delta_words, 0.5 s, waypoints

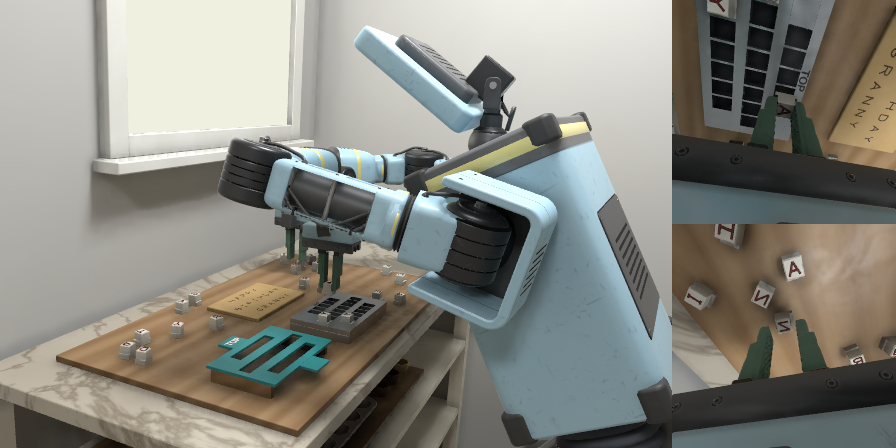R -77 411 1490, 1 100 0, 82 -1 -58, 27. L 8 390 1217, 1 100 0, -91 1 42, 17. Base. Camera 471, 1 21 98, 100 -5 0

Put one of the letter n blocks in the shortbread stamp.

R left 2 down 23 near 2 tipaway 0 L down 20 tipaway 0 close 5
